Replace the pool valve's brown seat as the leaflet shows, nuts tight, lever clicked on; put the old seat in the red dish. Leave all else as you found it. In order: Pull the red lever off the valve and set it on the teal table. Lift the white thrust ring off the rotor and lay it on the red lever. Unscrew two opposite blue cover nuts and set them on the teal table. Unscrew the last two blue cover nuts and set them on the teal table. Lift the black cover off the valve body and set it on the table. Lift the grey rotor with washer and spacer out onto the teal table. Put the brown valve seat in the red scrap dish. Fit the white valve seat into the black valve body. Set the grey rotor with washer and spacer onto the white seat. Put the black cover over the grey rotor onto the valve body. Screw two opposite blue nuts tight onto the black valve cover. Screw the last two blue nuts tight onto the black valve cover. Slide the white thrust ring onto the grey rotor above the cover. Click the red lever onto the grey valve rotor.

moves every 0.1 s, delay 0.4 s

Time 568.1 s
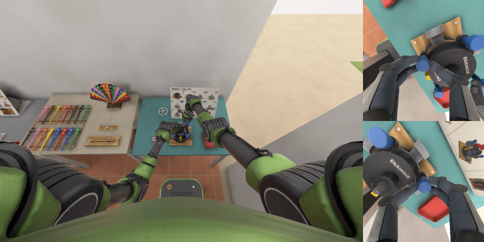C560 R511724372502600503555496583017t500483644i512516646m488517646e538628310 L485724347497600496550505587017t500518645i512484646m488485647e447656253 E500560

R520498485500557500500 L458518489499547499500
R529506480499560500500 L453532488499548499500
R536515475499562499500 L453543488500546499500
R539522475499562499500 L455549488500543499500
R540528474499562499500 L461548490500536500500
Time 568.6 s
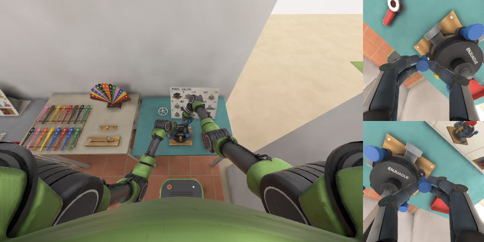C560 R512721371504600502583495555017t500483644i512516646m488517646e542637301 L479722345495600496576506564016t500518645i512484646m488485647e447656253 E500560

R540533474499562499500 L469544492500528500500
R536536476499558499500 L480537495500518500500
R530537479500552499500 L490530496500510500500
R521537486500543500500 L496522498
R513537491501535500500 L499516499
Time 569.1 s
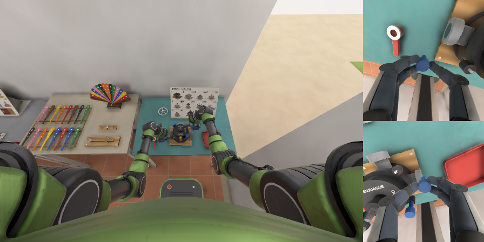C560 R526728363505600497597494476017t500483644i512516646m488517646e550650279 L462739341495600498599505513016t500518645i512484646m488485647e445656257 E500560

R506534495501527500500
R502529498500521499500 L500505499
R500522499500514499500
R500515499500509500500
R500509499
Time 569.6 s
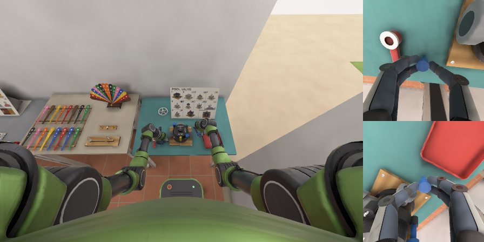C560 R536742357502600493564493423017t500483644i512516646m488517646e553654267 L458749341495600498600505501016t500518645i512484646m488485647e444655263 E500560

hold
hold
hold
R500499499
hold
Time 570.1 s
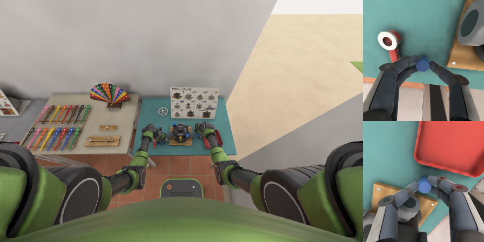C560 R536750356501600492550493414017t500483644i512516646m488517646e552654269 L458750340495600498600505501016t500518645i512484646m488485647e444655264 E500560

hold
Lt500481493m500518492
hold
R500499498t500519492i500485494m500483493
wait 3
R501499499500499500500t500511496i500491497m500490496 Lt500488496i500510497m500510496
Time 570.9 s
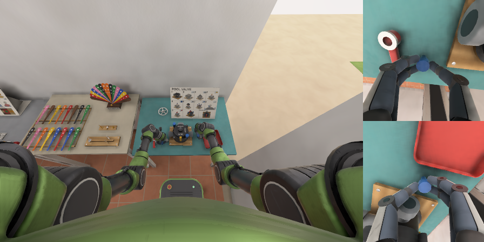C560 R536750357501600492550493414017t500483644i512516646m488517646e552653269 L458750340495600498600505501017t500518645i512484646m488485646e444655264 E500560

Rt500502500i500498500m500498500 L500499499500499500500t500498499i500502499m500502499
Rt500499500i500501500m500501500 Lt500501500i500499500m500499500
R500499499t500498500i500502500m500502500 Lt500502500i500498500m500498500
Rt500497499i500503499m500503499 Lt500503500i500497500m500497500
Rt500495500i500506500m500505500 L500499499t500506500i500493500m500492500
R500495499t500494500i500507500m500506500 L500495499t500506500i500493500m500492500
